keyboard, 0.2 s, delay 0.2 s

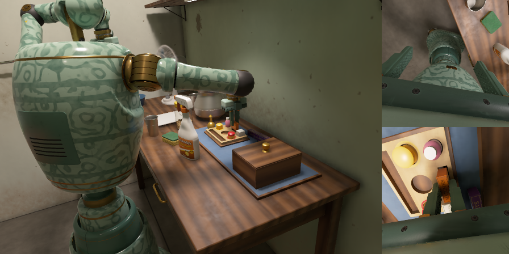R 165 489 1165, 0 100 0, 94 0 35, 16. L -375 171 1169, 0 100 0, 95 0 -31, 110. Base. Camera 560, -4 39 92, 100 9 0

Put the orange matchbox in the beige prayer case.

R> f7 x2
